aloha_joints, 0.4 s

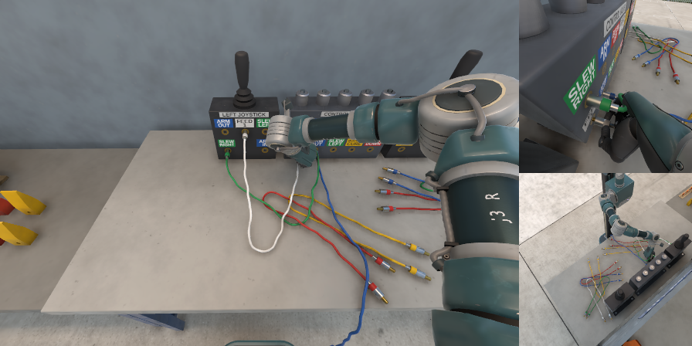R joints 103 23 -124 88 -112 78 -8, 659 -131 39, 49 15 -86, 0 -99 -17, 2, tips 16 36 106, 18 60 110, 7 45 63, -10 42 56, -22 42 51. Torso joints 659. Base. Head 0 47. Camera 135 -3 520, 68 0 -73, 0 -100 0
[1.804, 0.403, -2.171, 1.529, -1.958, 1.363, -0.134, 0.02, 0.016, 0.036, 0.106, 0.018, 0.060, 0.110, 0.007, 0.045, 0.063, -0.010, 0.042, 0.056, -0.022, 0.042, 0.051, 0.659, 0.000, 0.000, 0.000, -0.001, 0.821]

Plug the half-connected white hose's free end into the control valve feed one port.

[1.807, 0.412, -2.173, 1.547, -1.962, 1.364, -0.130, 0.12, 0.018, 0.027, 0.108, 0.017, 0.066, 0.107, 0.007, 0.043, 0.072, -0.010, 0.041, 0.062, -0.021, 0.040, 0.059, 0.659, 0.000, 0.000, 0.000, 0.000, 0.821]
